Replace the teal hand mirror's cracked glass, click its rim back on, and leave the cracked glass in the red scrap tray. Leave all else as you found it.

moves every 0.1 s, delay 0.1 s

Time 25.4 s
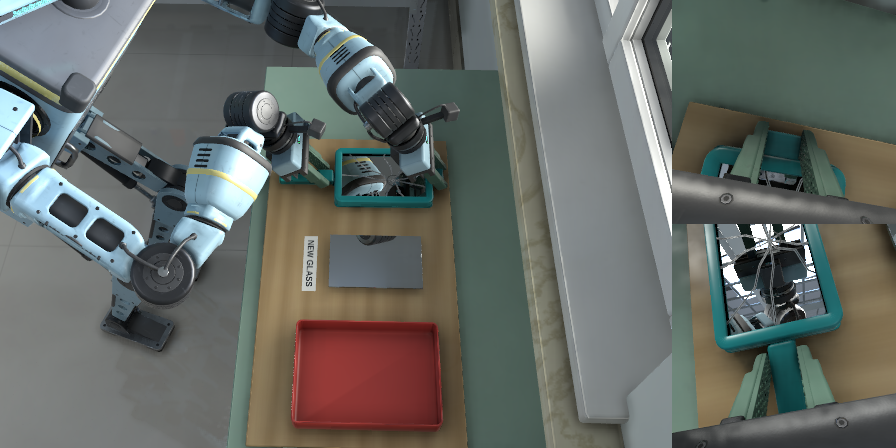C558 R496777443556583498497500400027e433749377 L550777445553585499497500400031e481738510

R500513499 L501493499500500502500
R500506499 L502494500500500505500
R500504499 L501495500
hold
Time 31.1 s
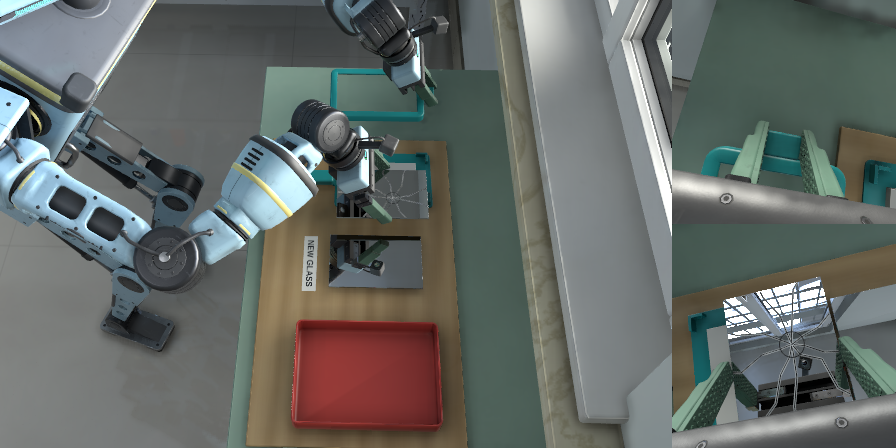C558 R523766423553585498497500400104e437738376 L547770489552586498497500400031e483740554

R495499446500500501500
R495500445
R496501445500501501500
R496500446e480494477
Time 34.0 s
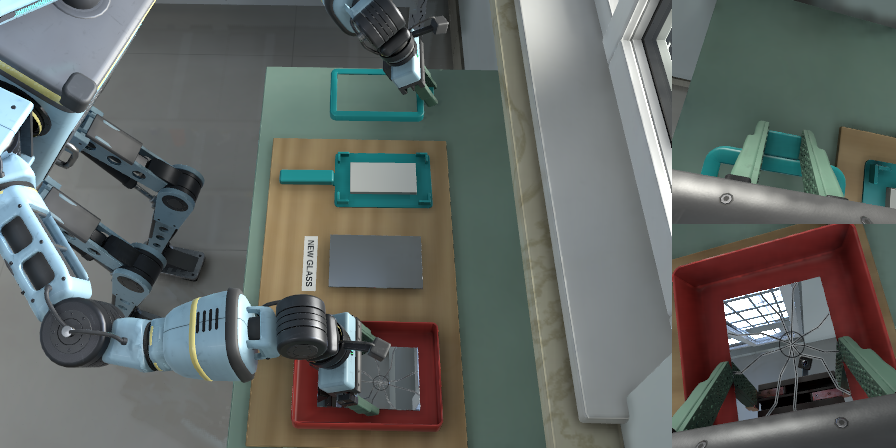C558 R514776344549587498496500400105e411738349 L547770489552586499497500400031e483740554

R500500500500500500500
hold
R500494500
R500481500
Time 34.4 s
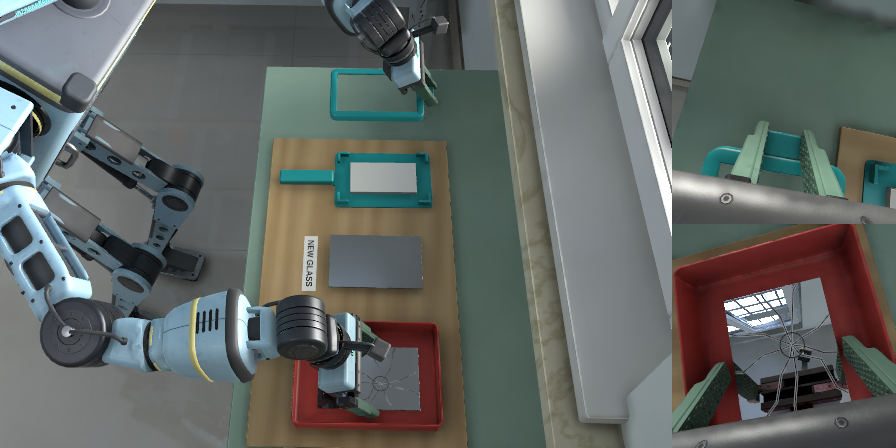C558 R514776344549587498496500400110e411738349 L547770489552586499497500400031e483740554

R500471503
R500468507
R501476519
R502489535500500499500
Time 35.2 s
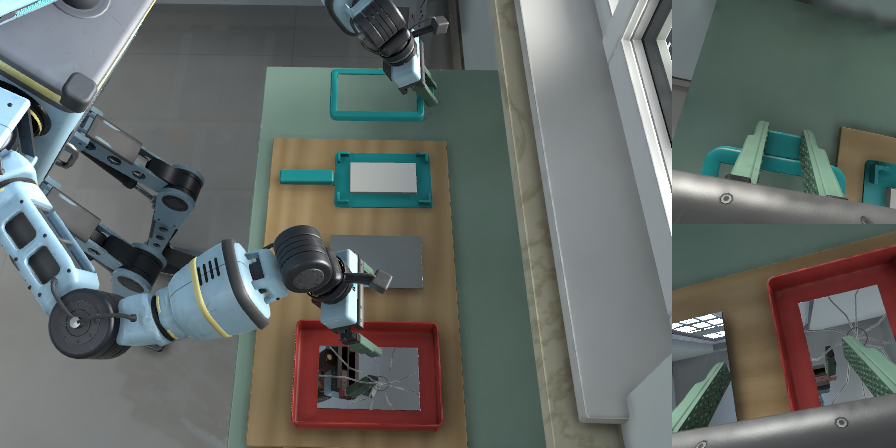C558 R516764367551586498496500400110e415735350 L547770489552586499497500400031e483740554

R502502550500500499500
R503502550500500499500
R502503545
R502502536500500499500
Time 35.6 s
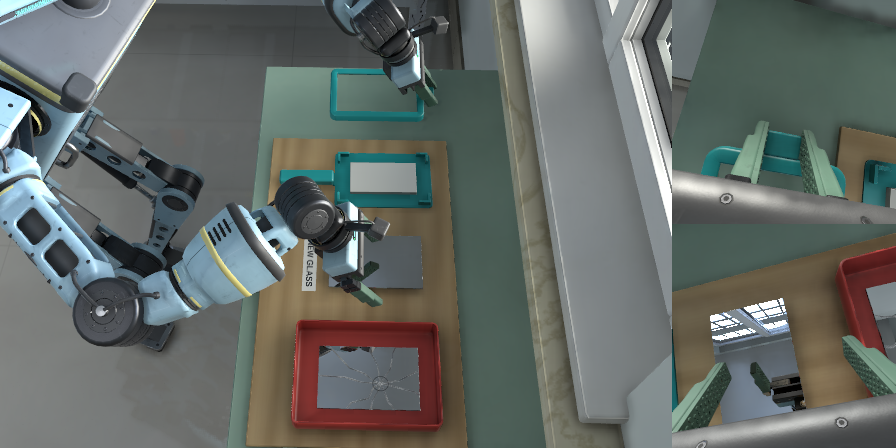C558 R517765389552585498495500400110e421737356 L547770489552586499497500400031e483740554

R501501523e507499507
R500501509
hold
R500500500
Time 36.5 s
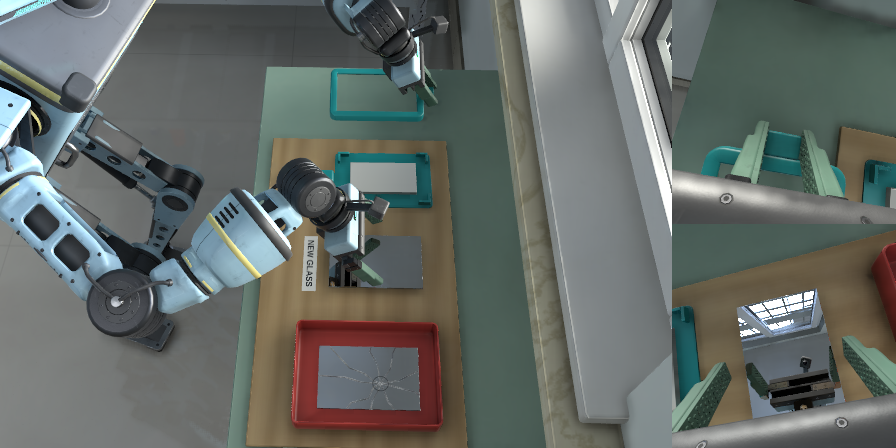C558 R518768397553585498496500400110e425739360 L547770489552586499497500400031e483740554

R502514500
R502512500
R502509500
hold
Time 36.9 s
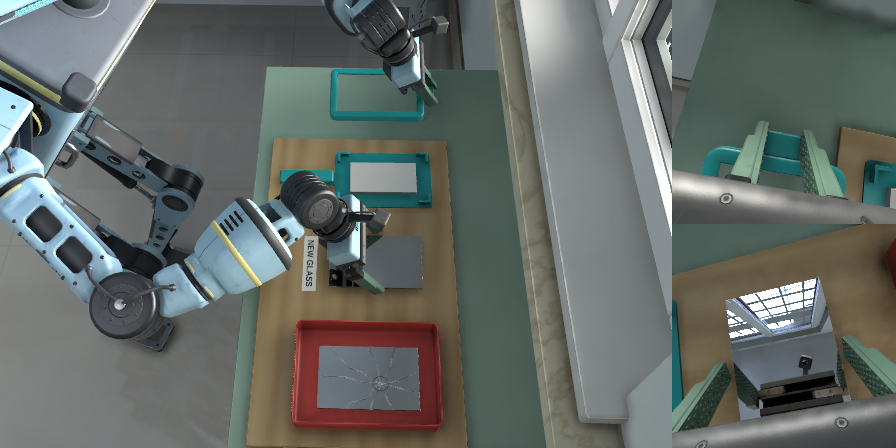C558 R519775397553585498496500400110e424742361 L547770489552586499497500400031e483740554

hold
hold
R500500500500500500496
hold
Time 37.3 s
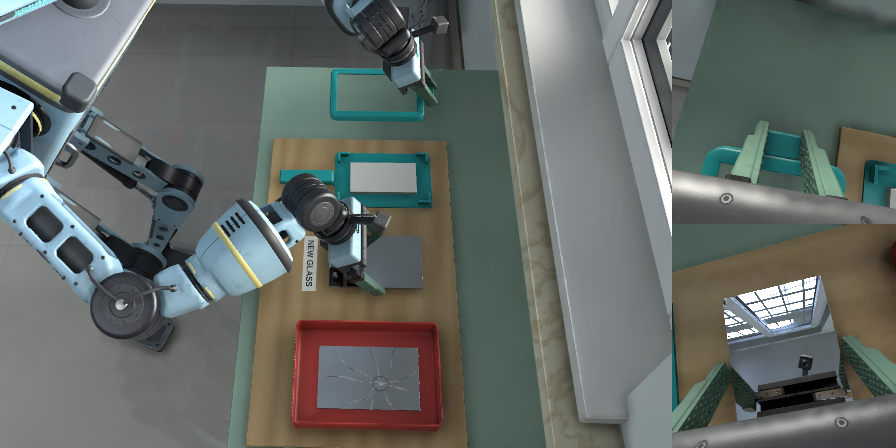C558 R519777397553585498496500400110e424743361 L547770489552586499497500400031e483740554

R500500500500500500496
hold
R500500500500500500496
hold
R500497500500500500496
R500492500
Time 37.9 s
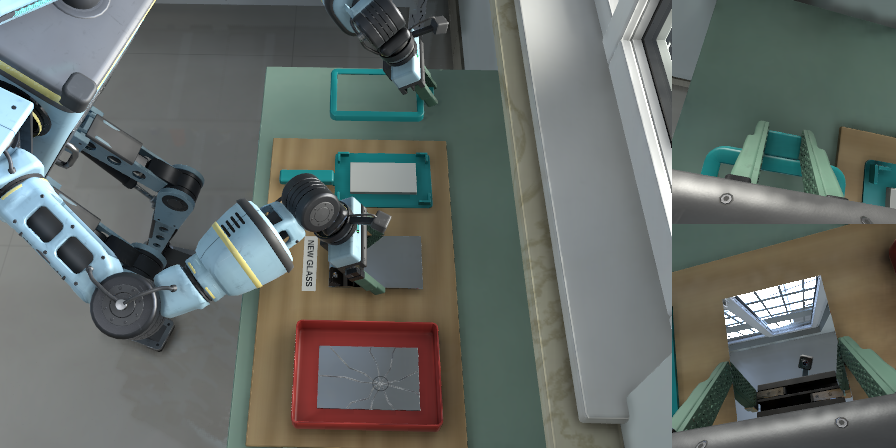C558 R519777397553585498496500400104e424743361 L547770489552586499497500400031e483740554

R501488505
R502489513
R505491524
R507492535
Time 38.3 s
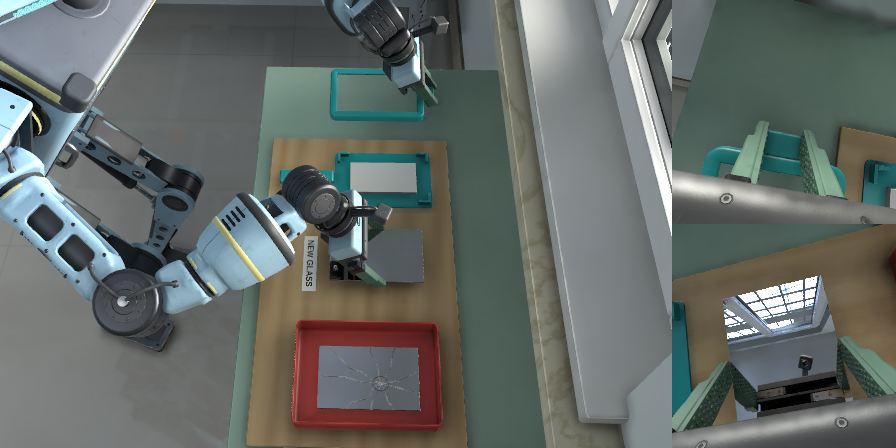C558 R520773399553585498496500400104e426741362 L547770489552586499497500400031e483740554

R508494542
R508497545
R508501546
R509503545
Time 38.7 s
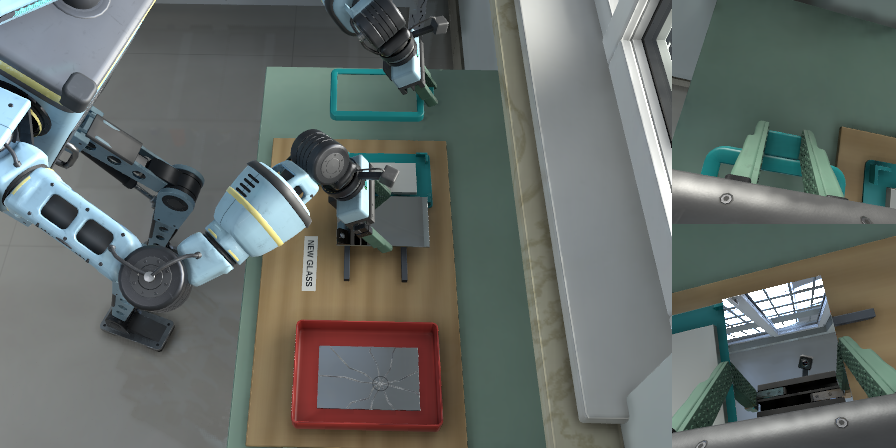C558 R523771416553585498496500400104e434740373 L547770489552586499497500400031e483740554

R508504539
R506503531
R503502520
R501501508500499500500
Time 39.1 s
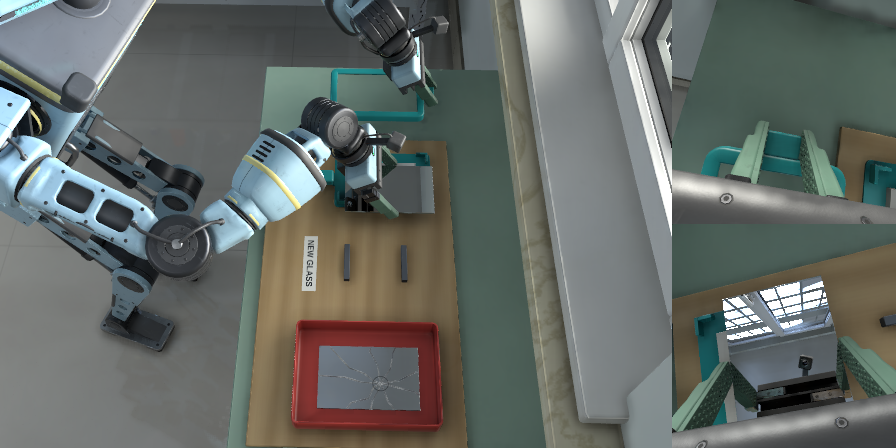C558 R527772433553585498496500400104e441740385 L547770489552586499497500400031e483740554

R500500501
hold
hold
R494501505498500501500
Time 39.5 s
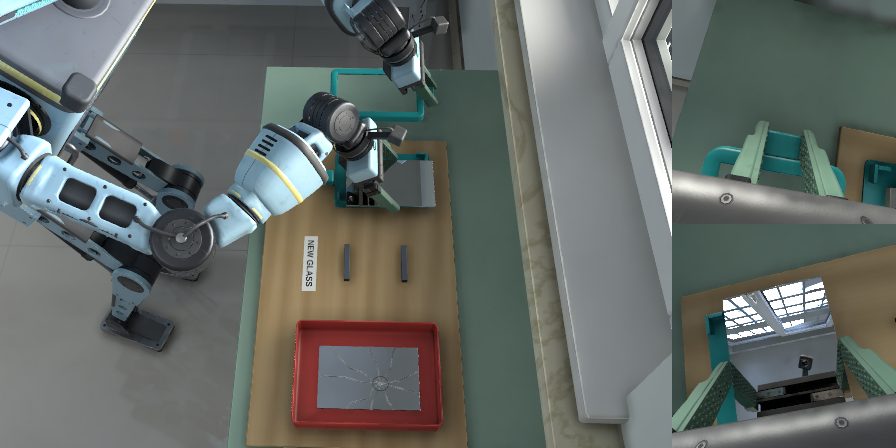C558 R527772436553585498497500400104e442740387 L547770488552586499497500400031e483740554

R490502510496500502500
R492503512495500502500
R495504511496500502500
R498504508
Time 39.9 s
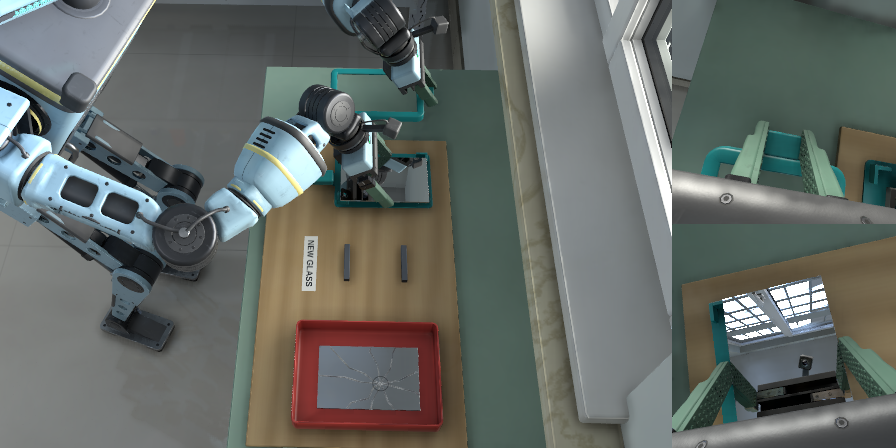C558 R525773439551586494497495400104e443740389 L547770489552586499497500400031e483740554

R500503504
R502502502
R503501501500500499500
R502501501500500498500
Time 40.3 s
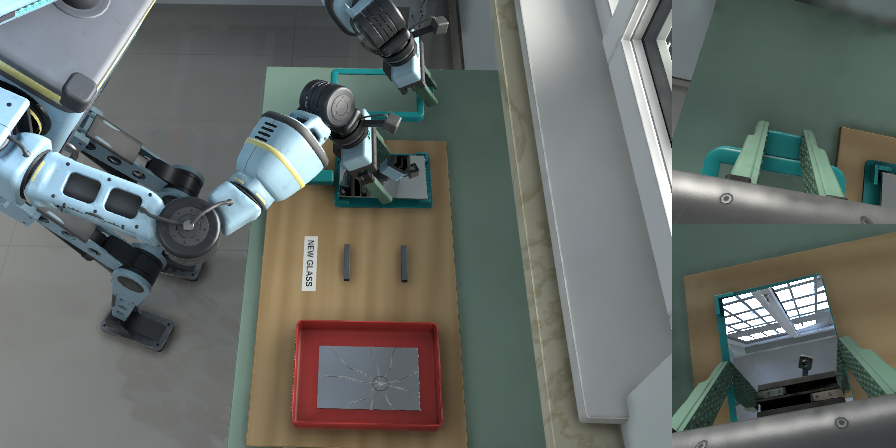C558 R525775441550586493497493400104e443740392 L547770489552586499497500400031e483740554

R501501501500500497500
R500501502
R500500504501500499500
R500501503502500500500
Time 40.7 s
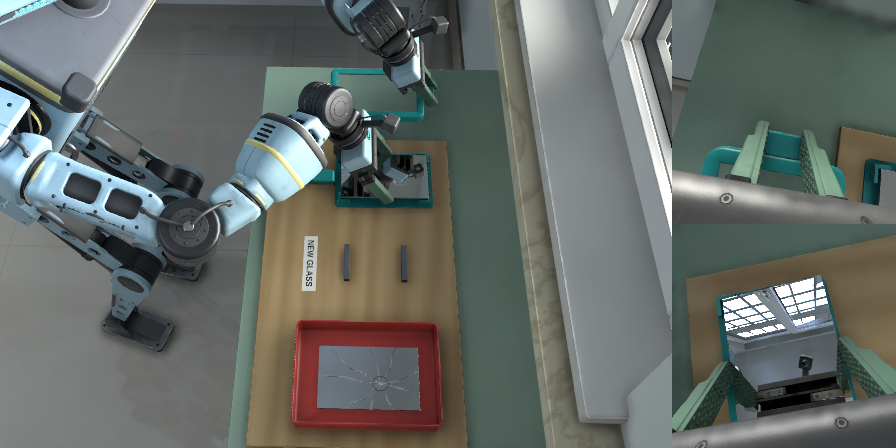C558 R525775442553584493497493400104e443741392 L547770489552586499497500400031e483740554

R500501501503500500500
R500502499504500500500
R499502500504500500500
hold
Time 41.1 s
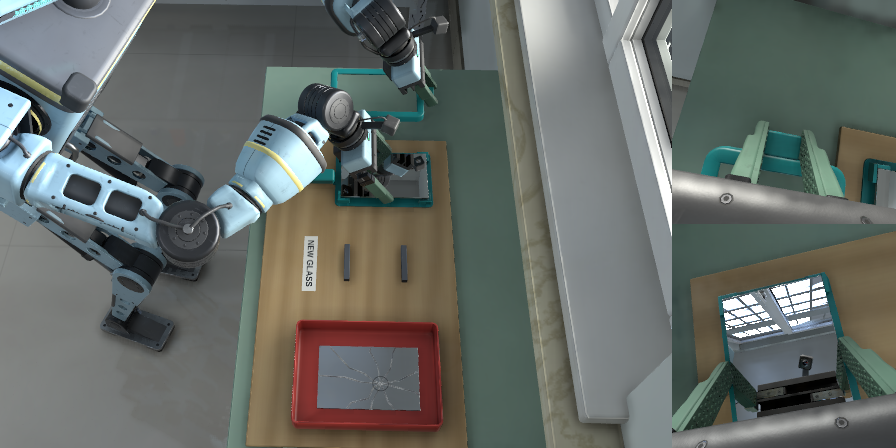C558 R525776443553585496497498400104e442742391 L547770489552586499497500400031e483740554

R500501500501500500500
hold
hold
R500501500500500500510
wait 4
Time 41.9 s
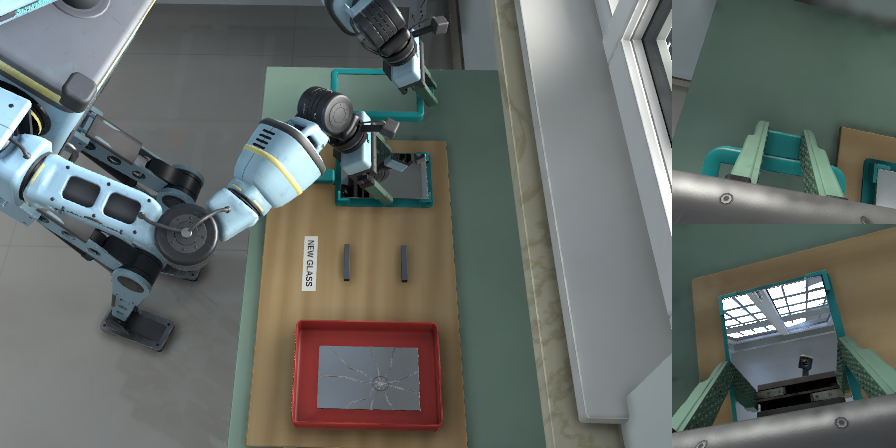C558 R525776443553584498497500400104e442743390 L547770489552586499497500400031e483740554

hold
hold
hold
R500494500
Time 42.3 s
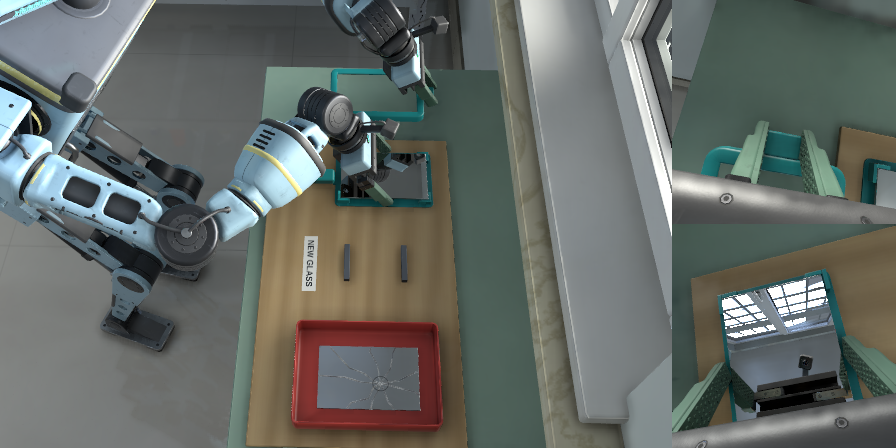C558 R525777443553585498497500400110e442743390 L547770489552586499497500400031e483740554

R499484500
R492480500
R480483500
R469488500500500499500
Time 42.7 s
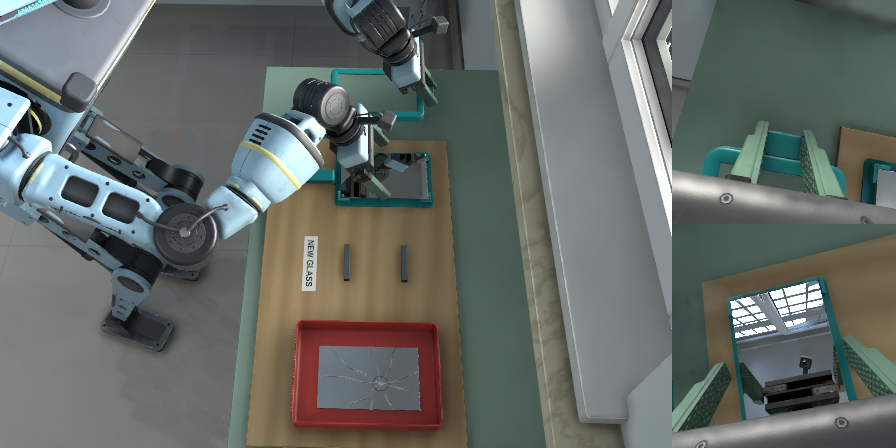C558 R522771443554584498497500400110e442741389 L547770489552586498497500400031e483740554

R460493501
R456496501500500499500
R455497501500500499500
R460498501499500499500
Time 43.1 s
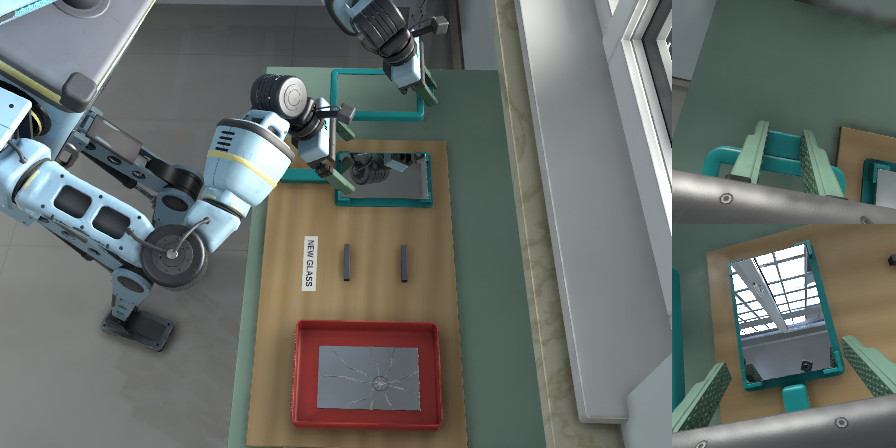C558 R505767443555583499497500400110e438743381 L547770489552586498497500400031e483740554

R468498501
R479499501e497500494 L501501494
Re500498498 L503502482
L505502469
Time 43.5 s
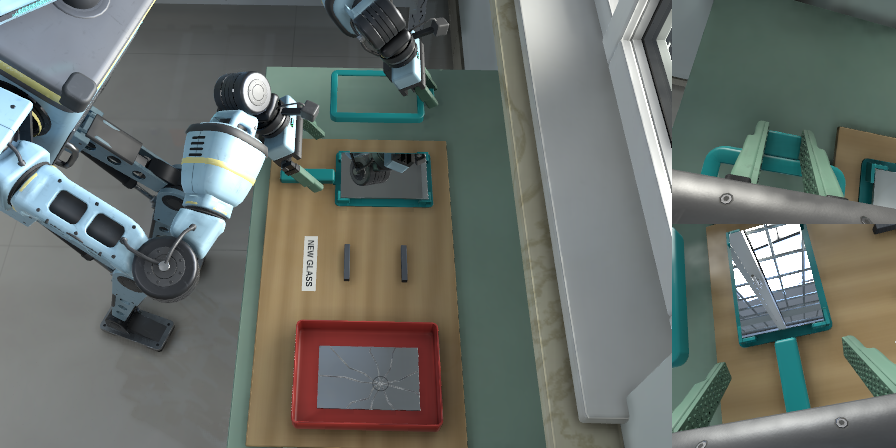C558 R493766444556583498497500400110e435744377 L548770487552586498497500400031e483740554

L507503460
R500500500 L507503457
L505504461
L503504466
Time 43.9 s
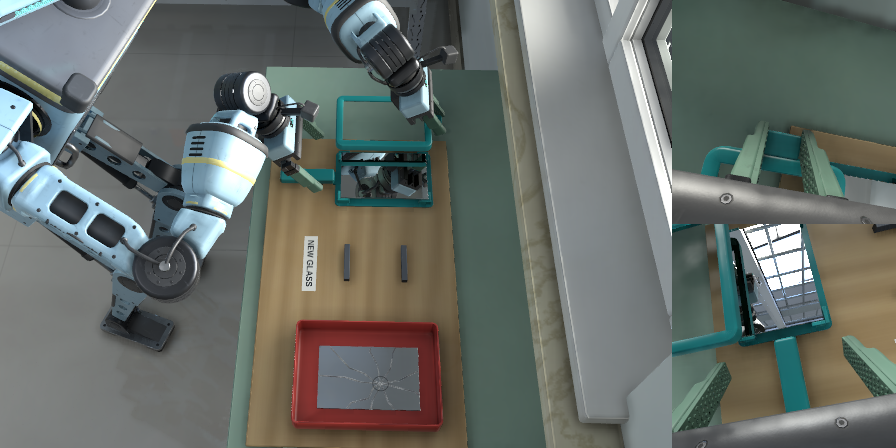C558 R493767444556583498497500400110e436744377 L551771470552586499497500400031e485739538

L501505469
L500504472
L500504475
L500503483
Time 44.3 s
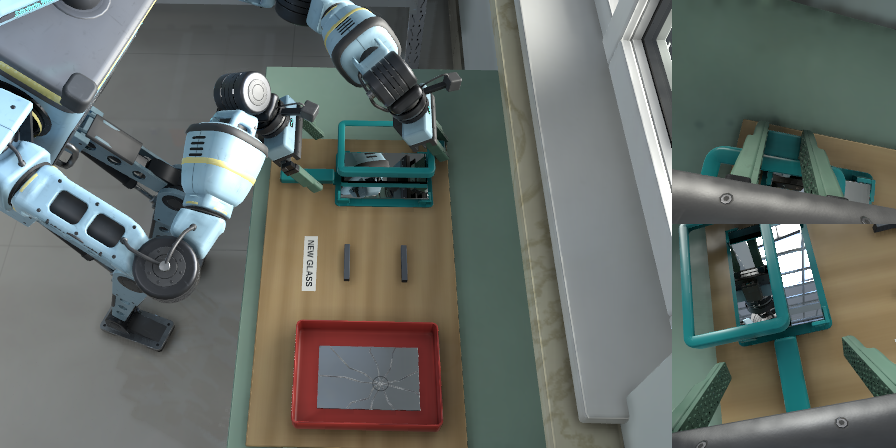C558 R493767444556583498497500400110e436744377 L551774457552586499497500400031e484738524

L500501492
L500500499
hold
hold
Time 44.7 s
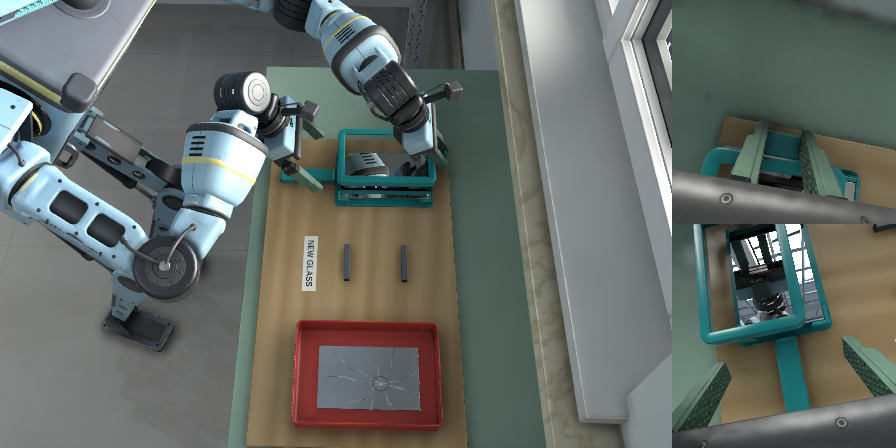C558 R493767444556583498497500400110e436744377 L551774453552585498497500400031e483737519

hold
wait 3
R500500500500500500460 L499501491497500502500
R500500500500500500460 L500503484495500503500
R500500500500500500460 L499504483495500502500
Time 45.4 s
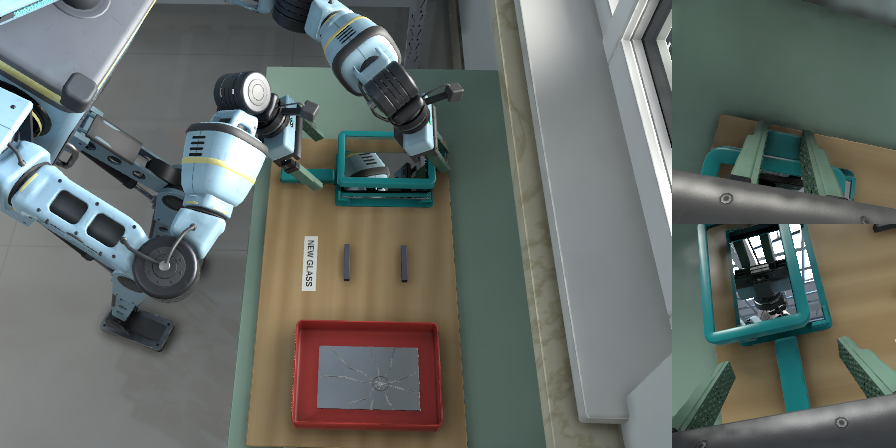C558 R493767444556583498497500400095e436744377 L551775451550586496497497400031e483737518

R500500500500500500473 L499503488497500501500
L499502492
L500501496
L498501498
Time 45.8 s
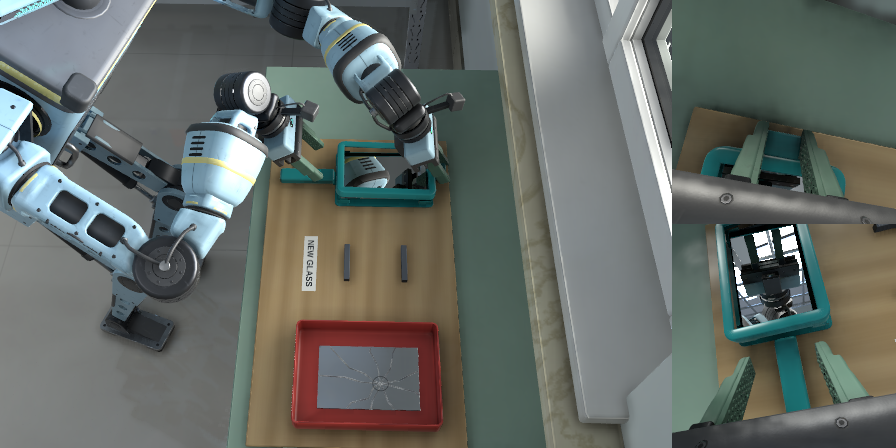C558 R493767444556583498497500400060e436744377 L551776446549587493497493400031e482737514

L496500499
L497500500500500498500
L499500499500500497500
L500500497
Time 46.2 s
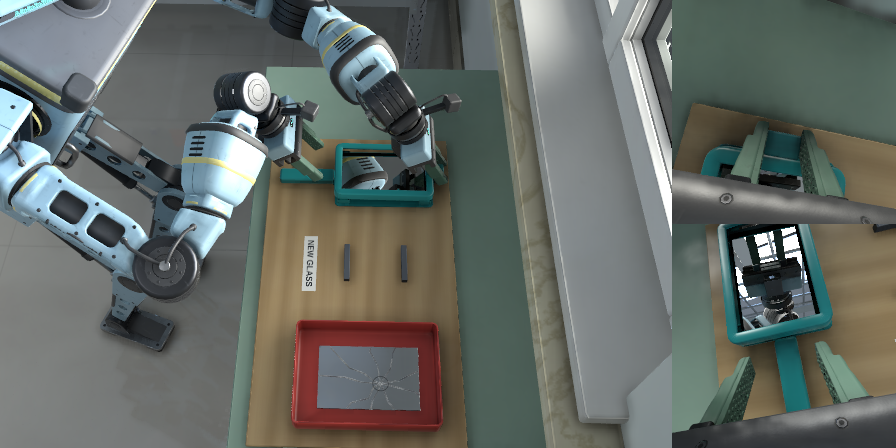C558 R493767444556583498497500400060e436744377 L550776446551586493497494400031e482737514

L500500496
L500501498502500500500
L500502499504500500500
L501503499504500500500
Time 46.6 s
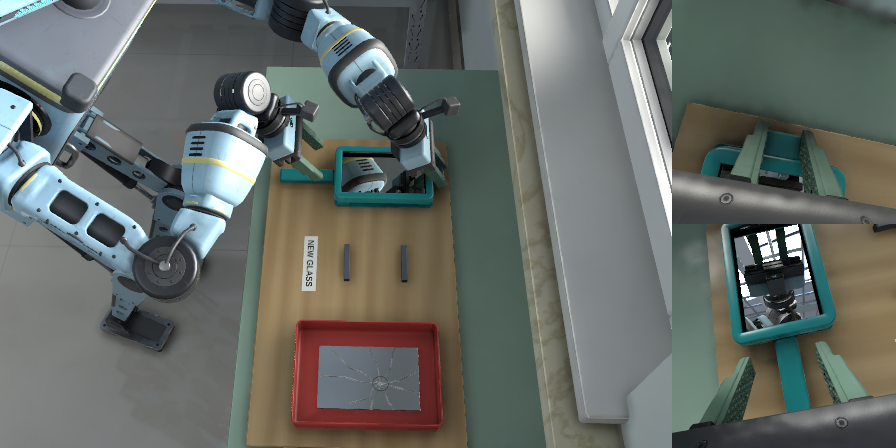C558 R493767444556583498497500400060e436744377 L550776445551586495497495400031e482737513

L501504500504500500500
L500503500
hold
hold
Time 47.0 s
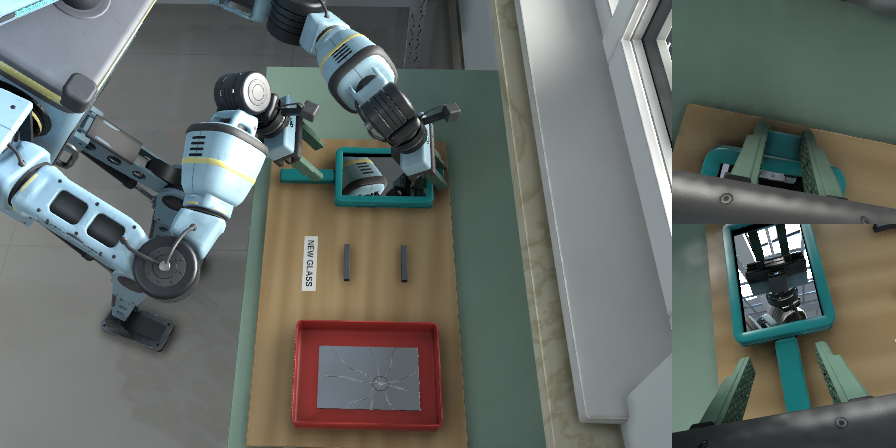C558 R493767444556583498497500400060e436744377 L550778445552586499497500400031e481737510

R512503499500500501500
R523505498501500503500
R525507498501500503500 L500501500
R521508499500500503500 L500502500
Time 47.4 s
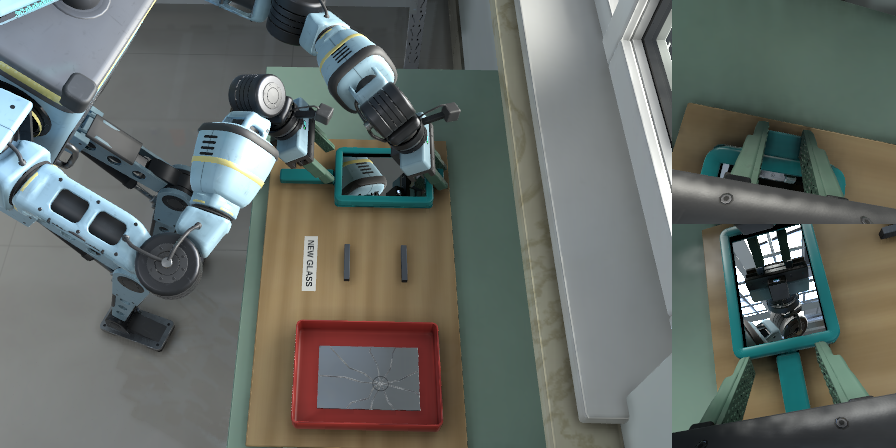C558 R500768443554584499497500400060e436744378 L550778445552586499497500400031e481737510

R513510500
R506511500 L500501500
R502511499 L500503500
R500509499 L500506500
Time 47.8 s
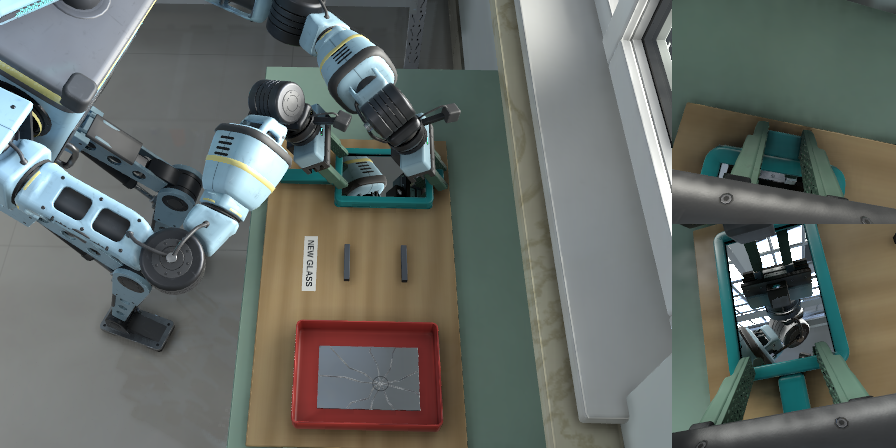C558 R505773443552586498497500400060e437744381 L550778445552586498497500400031e481737510

R499508500 L500508500
R499511500 L500512500
R500513500 L500514500
R500515500 L500516501
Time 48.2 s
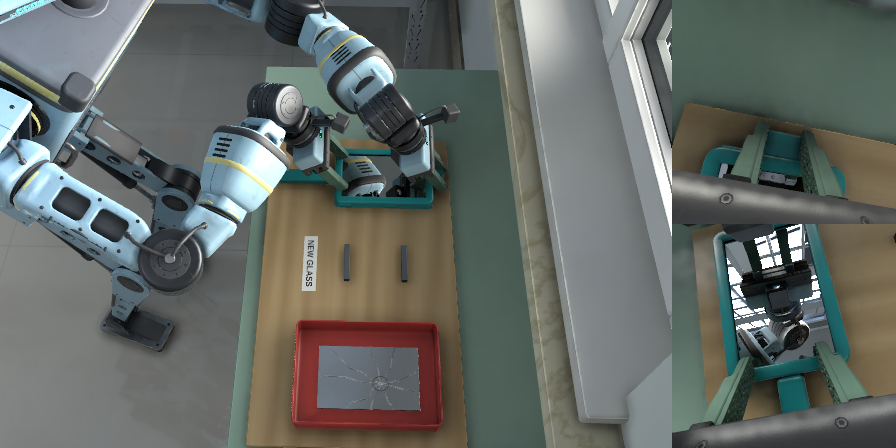C558 R504773443553584498497500400060e437745381 L550778444552585498497500400031e481737510

L500516501
hold
hold
R500505500 L500508501
R500496500 L500501501
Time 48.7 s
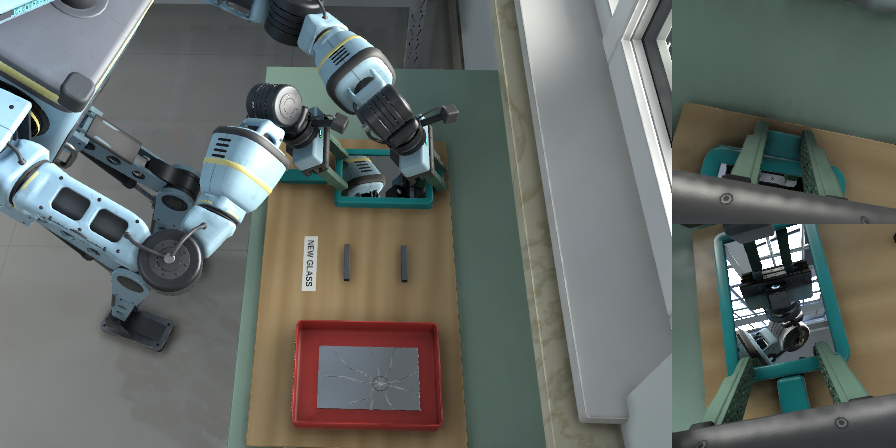C558 R504773443554584498497499400060e437746381 L550779444553585498497500400031e481737510

R500489500 L500498501501500501500
R500485500 L500496501501500500500
R499489500 L499495500500500499500
R500493500 L499494500
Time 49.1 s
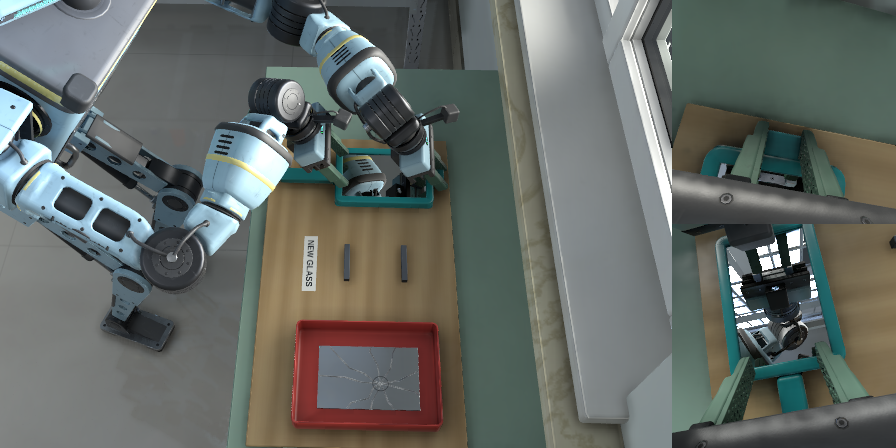C558 R505770443552585498497500400060e438744381 L550778445553585499497500400031e481737510

L500497500500500500500
L500498500
hold
hold
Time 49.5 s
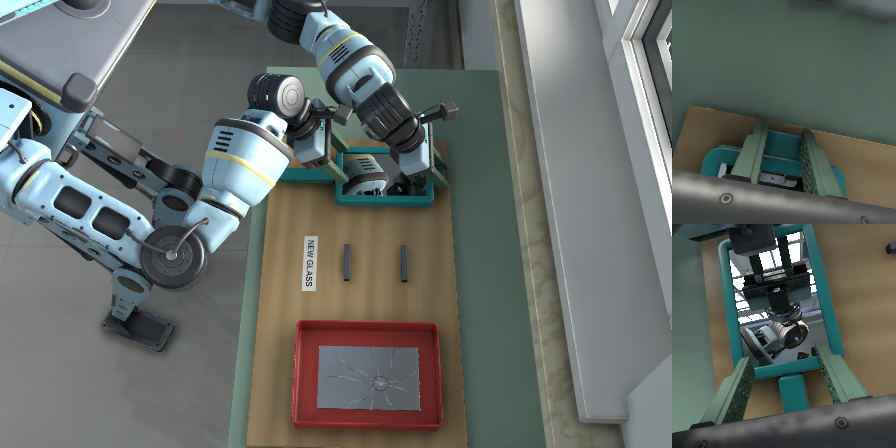C558 R505768443552585498497500400060e438743381 L550777445554584498497500400031e481737511

L499502500500500502500
L499505500500500503500
L500505500500500503500
L500503500
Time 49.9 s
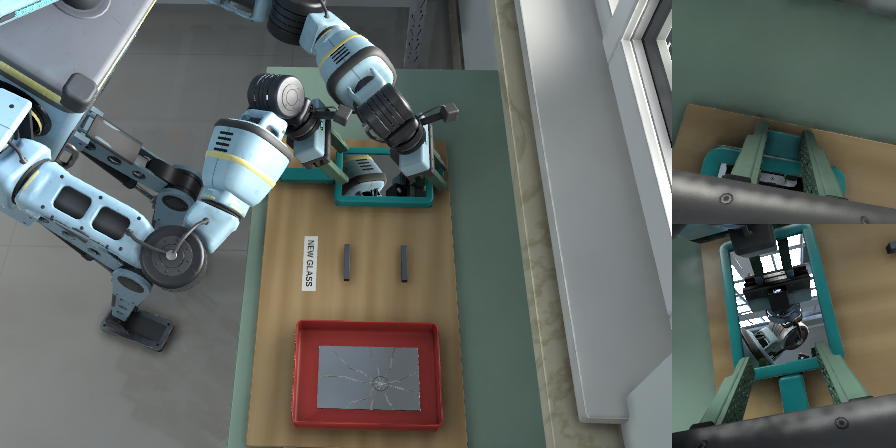C558 R505768443552585498497500400060e438743381 L550778445553585499497500400031e481737511

L499500500
hold
L499500500
hold
R499500500500500500530 L499501500500500501540
L500501500500500501540
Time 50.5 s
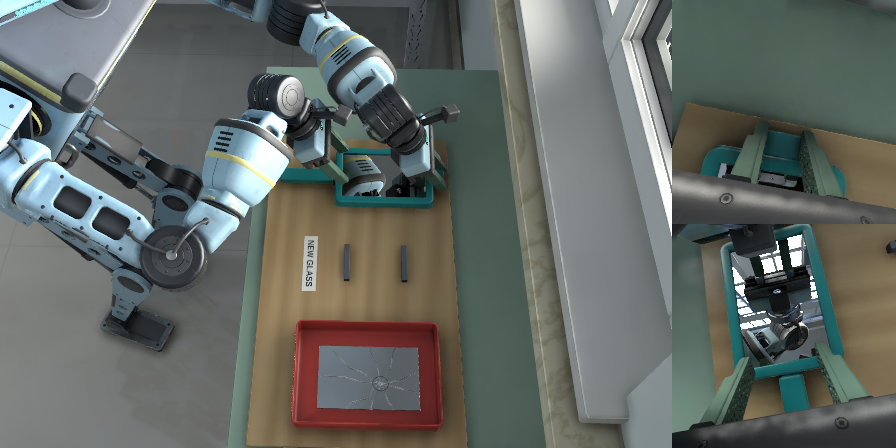C558 R505768443552585498497500400060e438743381 L550779445552585498497500400031e481737510

R500500500 L500501500500500501540
L500500500500500500537
hold
hold
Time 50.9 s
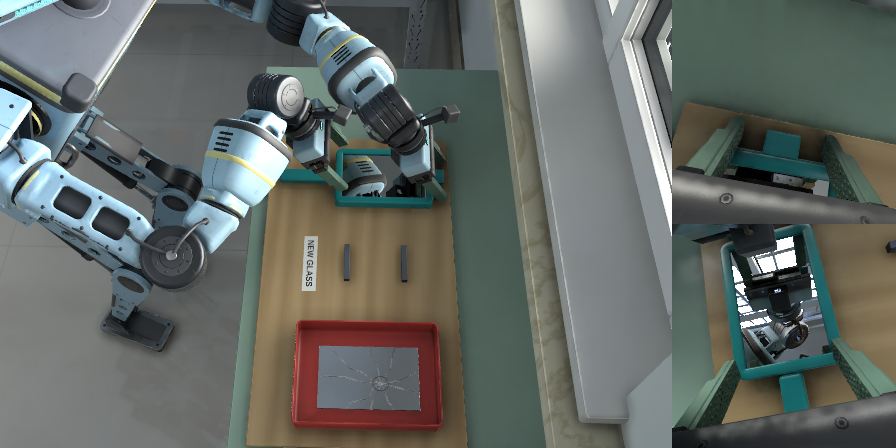C558 R504768443552585498497500400090e438743381 L550779444552585498497500400082e481737510

R499498499 L499498500
R494489497 L498487500
R488478493 L496475501
R483472483 L491469506
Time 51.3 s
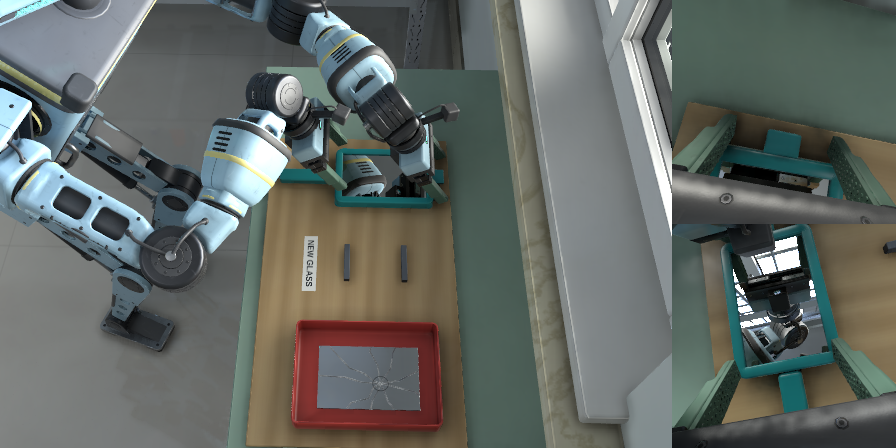C558 R503766442552585498497500400090e438742380 L550777445552585498497500400090e481736511

R481471472 L486469513
R480475463 L481474525
R481480459 L475479534
R482482458 L473483539
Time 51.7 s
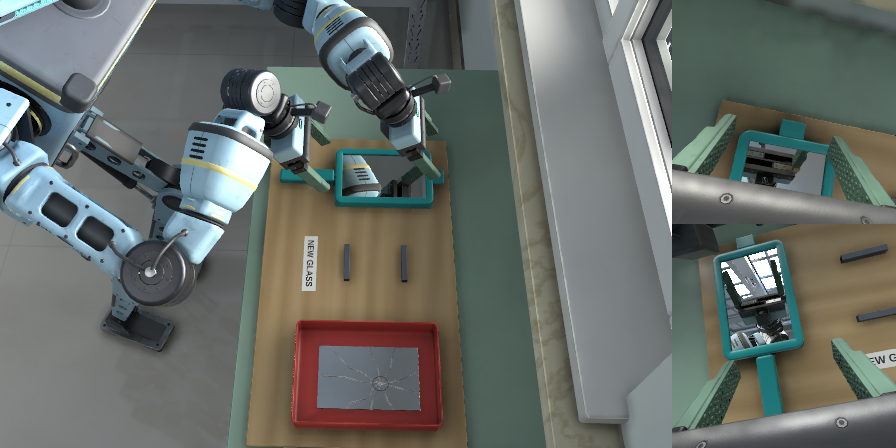C558 R495754431552585498497500400090e433737370 L544764450552585498497500400090e484733520

R482483460 L472483540e504495546
R485486466 L472483540e503488545
R489490475e483492481 L472483538e501483543
R494495487 L477487532e499484534
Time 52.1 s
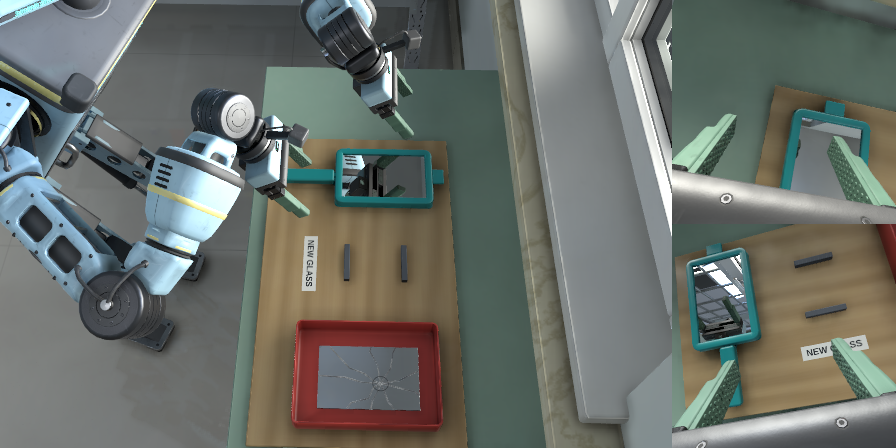C558 R488748416552585499497500400090e423735357 L533757465553585498497500400090e486732540

L483491525e498486525
L491496514
hold
hold
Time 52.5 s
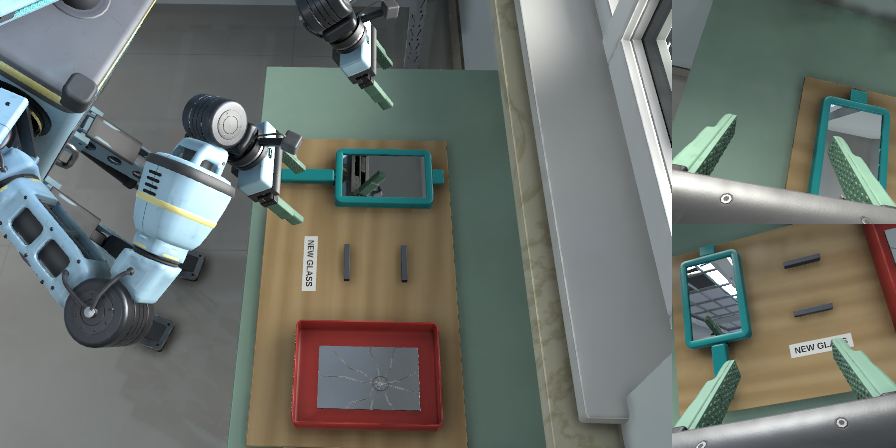C558 R486746411552585499497500400090e421733354 L524751478552585498497500400090e486727552

L500500499
hold
hold
hold
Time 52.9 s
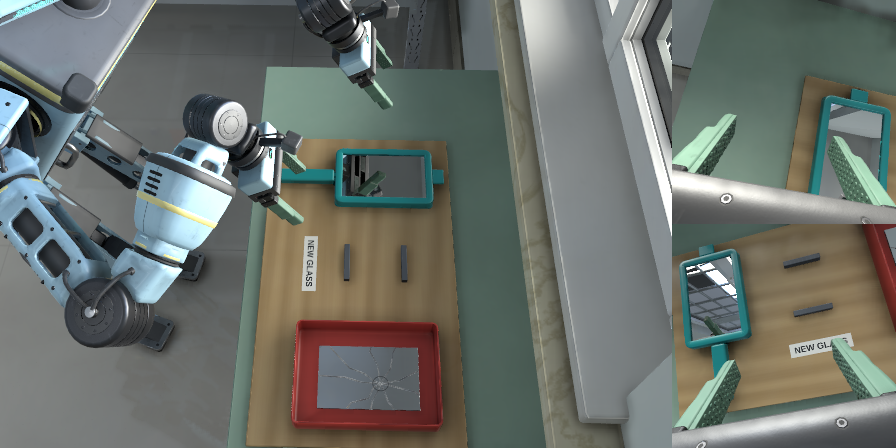C558 R486746411552586498497500400090e421733354 L524751478552585498497500400090e486726551

hold
hold
hold
hold
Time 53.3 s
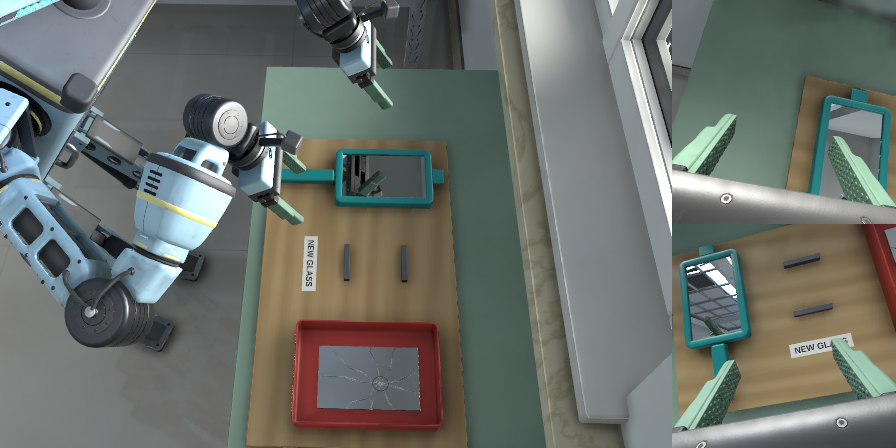C558 R486746411552586498497500400090e421733354 L524751478552585498497500400090e486726551

hold
hold
hold
hold
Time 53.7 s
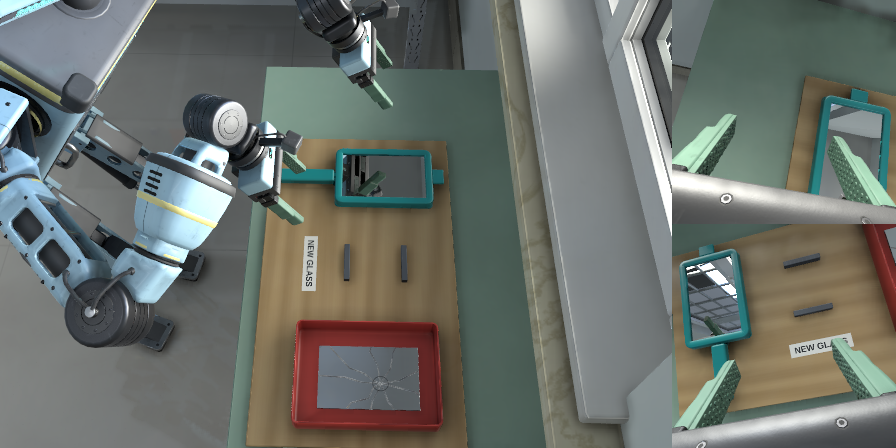C558 R486746411552586498497500400090e421733354 L524751478552585498497500400090e486726551

done
